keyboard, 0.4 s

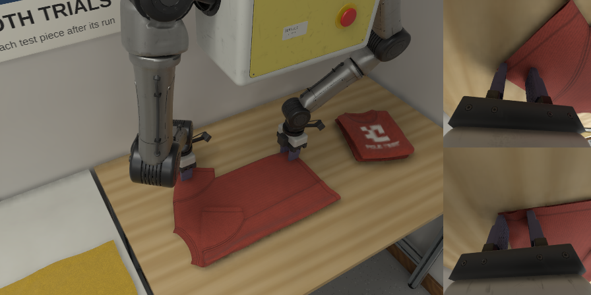R 233 983 989, 0 100 0, 50 0 -87, 34. L -121 983 899, 0 100 0, 50 0 -86, 34. Base. Camera 998, 0 70 72, 100 0 0

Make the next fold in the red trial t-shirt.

R> d2 s3 x9 L> d2 s3 x8
